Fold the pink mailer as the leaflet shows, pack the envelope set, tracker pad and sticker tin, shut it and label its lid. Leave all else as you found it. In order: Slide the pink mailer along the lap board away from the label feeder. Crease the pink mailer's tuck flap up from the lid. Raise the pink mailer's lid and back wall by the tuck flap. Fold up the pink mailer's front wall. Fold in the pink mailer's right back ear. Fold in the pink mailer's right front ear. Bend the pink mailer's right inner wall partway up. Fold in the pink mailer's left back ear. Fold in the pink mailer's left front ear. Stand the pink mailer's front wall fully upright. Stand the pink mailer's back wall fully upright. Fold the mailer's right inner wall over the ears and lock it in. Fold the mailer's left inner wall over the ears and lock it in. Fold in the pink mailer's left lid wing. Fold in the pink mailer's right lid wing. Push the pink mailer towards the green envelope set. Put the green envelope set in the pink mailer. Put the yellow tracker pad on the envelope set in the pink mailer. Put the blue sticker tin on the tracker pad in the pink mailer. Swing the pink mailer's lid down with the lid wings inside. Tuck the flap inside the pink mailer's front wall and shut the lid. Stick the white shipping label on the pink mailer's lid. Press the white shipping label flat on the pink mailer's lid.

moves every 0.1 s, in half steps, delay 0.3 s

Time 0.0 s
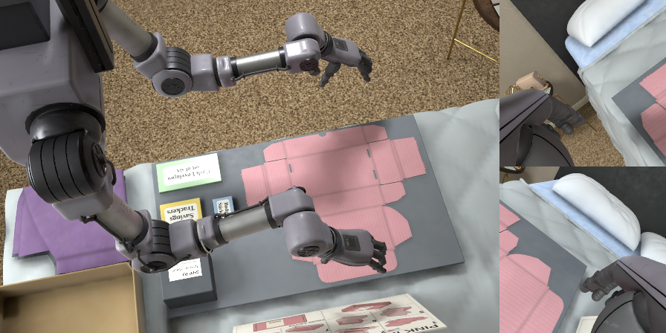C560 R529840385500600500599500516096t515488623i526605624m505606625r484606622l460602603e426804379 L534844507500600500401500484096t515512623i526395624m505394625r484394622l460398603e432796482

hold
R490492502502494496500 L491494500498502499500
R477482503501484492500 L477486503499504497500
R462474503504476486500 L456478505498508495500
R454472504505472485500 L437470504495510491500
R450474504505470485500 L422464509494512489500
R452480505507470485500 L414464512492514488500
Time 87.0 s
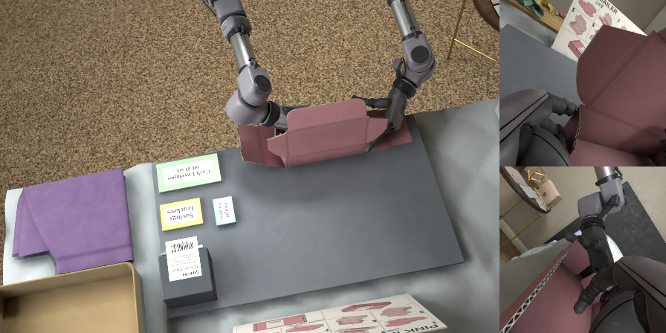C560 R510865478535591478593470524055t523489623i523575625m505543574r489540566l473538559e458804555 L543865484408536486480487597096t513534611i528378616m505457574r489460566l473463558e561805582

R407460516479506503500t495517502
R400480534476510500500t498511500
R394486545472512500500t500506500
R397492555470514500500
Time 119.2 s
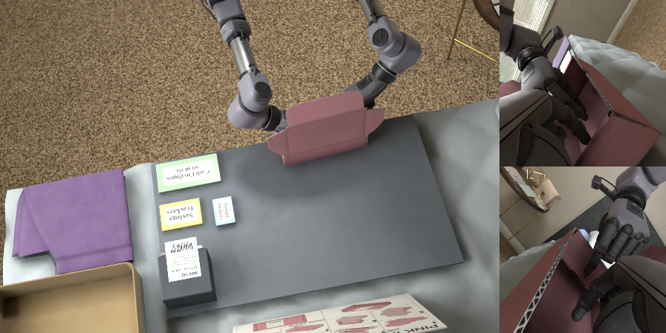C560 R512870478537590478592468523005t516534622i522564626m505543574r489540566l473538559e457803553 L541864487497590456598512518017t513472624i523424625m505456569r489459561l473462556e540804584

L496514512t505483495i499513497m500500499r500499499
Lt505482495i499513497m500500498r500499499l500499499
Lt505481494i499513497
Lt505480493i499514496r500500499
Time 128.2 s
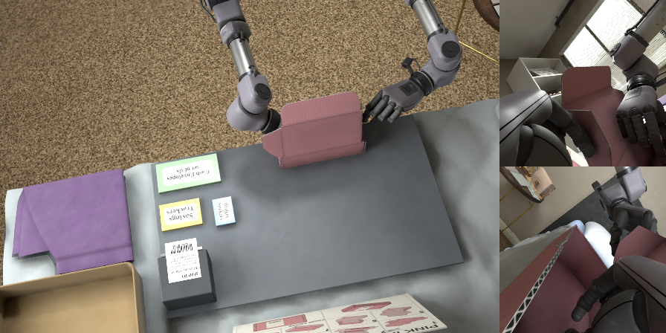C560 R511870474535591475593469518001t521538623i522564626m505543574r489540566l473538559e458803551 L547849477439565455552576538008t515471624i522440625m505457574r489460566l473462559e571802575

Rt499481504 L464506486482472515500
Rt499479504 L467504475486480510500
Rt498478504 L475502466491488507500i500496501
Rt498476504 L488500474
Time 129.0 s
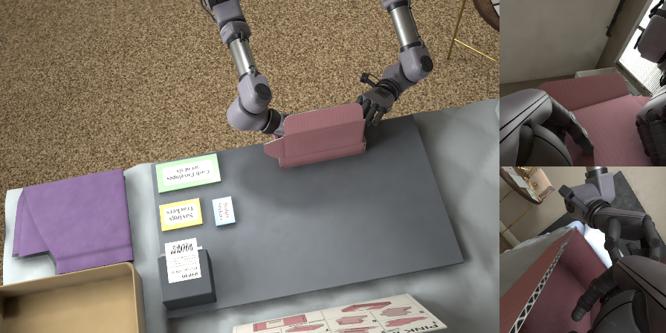C560 R511870474535591477593469517002t518537623i522564626m505543574r489540566l473538559e458803551 L535849471446540426524592532011t515471624i522434626m505457574r489460566l473462559e562803575

Rt497470503 L510498544519524483500
Rt497470503 L500500538517524478500i500501500
Rt497469503 L493502533514520474500i500501500
R496522501 L486504526508518471500i500502500
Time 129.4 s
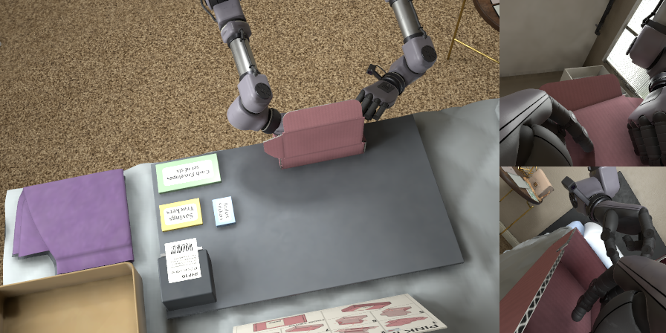C560 R512870475535591477593468517004t517535623i522564626m505543574r489540566l473538559e458803551 L537849477443549434532587537012t515471624i522433626m505457574r489460566l473462559e563804582

Rt496468503 L481504521505518468500
R496522501t496467502 L478506513500518470500
Rt496467502 L475508506496520469500
Rt496466502 L470510500496522471500
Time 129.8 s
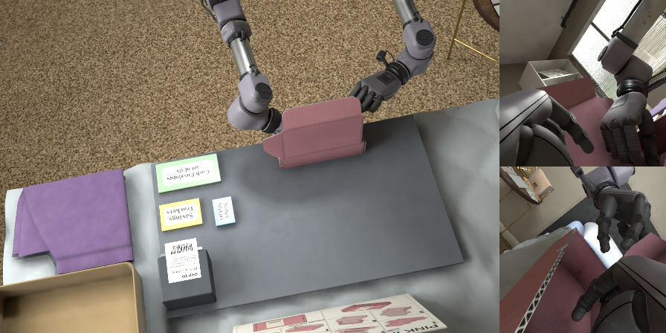C560 R512870475535591477593468517004t516534623i522564626m505543574r489540566l473538559e458803551 L536850485444565449553575539011t515471624i522435626m505457574r489460566l473462559e561805588

L460512494496524473500
Rt496466502 L449516490496526475500
L441518489493526477500
L447516488494520483500l500501501
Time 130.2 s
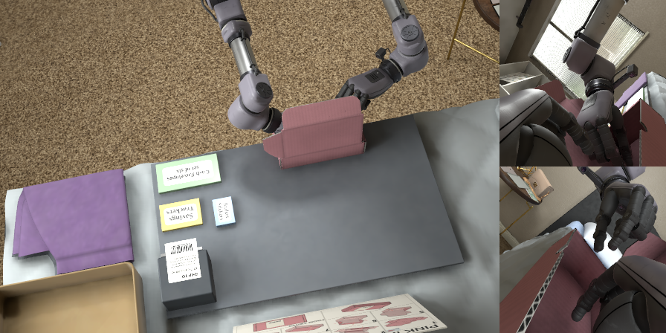C560 R512870475535591477593468517006t516533623i522564626m505543574r489540566l473538559e458803552 L531853487454577456575560527010t515471624i522436626m505457574r489460566l473462559e551805584

Rt496466502 L461514492498514490500
Rt496465502 L480508497499508494500
Rt496465501 Li500499500
Rt496464501 L500500500
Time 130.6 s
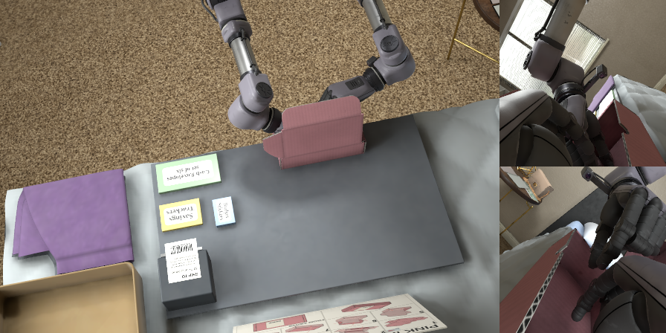C560 R512870475535591477593468517006t516532623i522564626m505543574r489540566l473538559e458803552 L521856485459582459586550513010t515471624i522436626m505457574r489460566l473462559e543804578

hold
Rt496465501
hold
L498498498
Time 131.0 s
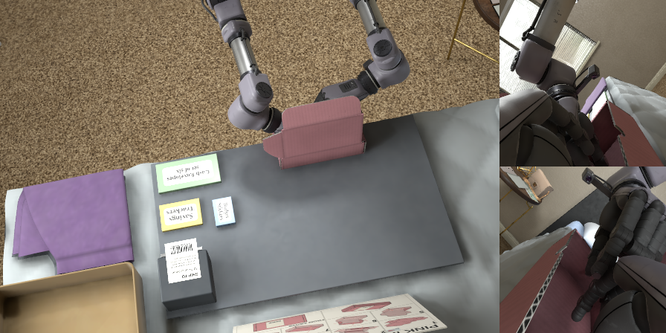C560 R512870475535591477593468517006t516532623i522564626m505543574r489540566l473538559e458803552 L519857485460582460588547509010t515471624i522436626m505457574r489460566l473463560e541803576

Rt496466501 L501498496
L501498494
hold
hold
Ri500501500
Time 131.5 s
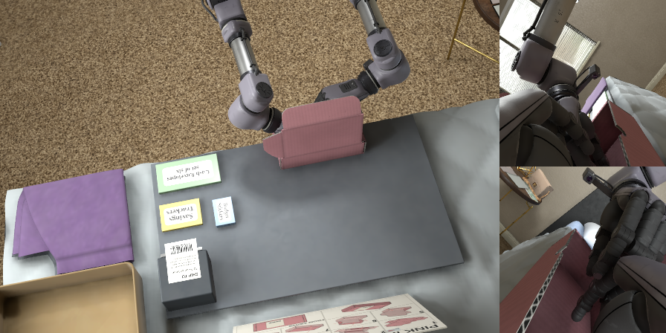C560 R512870475535591477593468517006t516532623i522564626m505543574r489540566l473538559e458803552 L519857484460583461588547509010t515471624i522436626m505457574r489460566l473463560e542803576

R492522501
R486504502494492501500
R477478503488482500500t495467502
R460452512486482496500 L498514498500496500500i500501499
R446432524489488492500t500497500 L498534498500492500500
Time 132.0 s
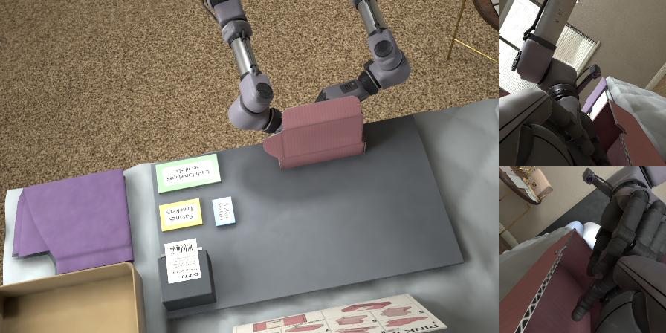C560 R512870475535591477593468517007t516531623i522564626m505543574r489540566l473538559e458803551 L519857484460583461588547509010t515471624i522436626m505457574r489460566l473463560e542803576

R438430525493494491500t503522500 L498550498500490500500
R431438514495496491500t504526500 L496556497500490500500
R419450498505496493500t503521499 L495546493
R409462484515496494500i500499500 L497534493i500500501
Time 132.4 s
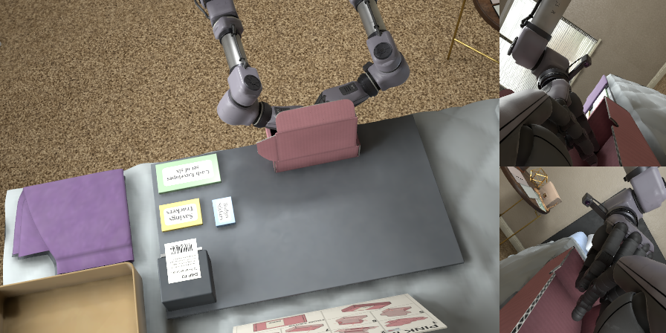C560 R504859477539588473590468528035t511503625i522565626m505543574r489540566l473538559e449805558 L519861483461582459587547512010t515471624i522436625m505457574r489460566l473463560e543803575

R405472472525500498500 L497526491500498500500
R410484464531504498500 L495528491
R426494457533510499500 L494524497t501507502
R439498446533516499500 Lt502512504
